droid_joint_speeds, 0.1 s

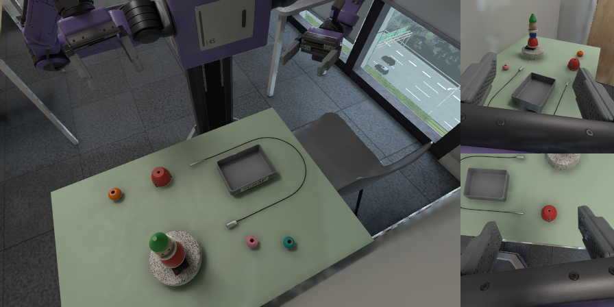R joints 143 104 91 135 64 120 -21, 355 -356 311, 64 14 -75, 27 -96 5, 94. L joints 141 80 41 140 14 -8 75, 433 81 254, 45 -89 -7, -89 -43 -17, 94. Torso joints 700. Base. Camera 848 -298 672, -49 20 -85, 41 91 -2

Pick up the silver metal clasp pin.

[0.00, 0.00, 0.00, 0.00, 0.00, 0.00, 0.00, 0.00, 0.00, 0.00, 0.00, 0.00, 0.00, 0.00, 0.00, 0.00, 0.000, 0.011, 0.000, -0.03]
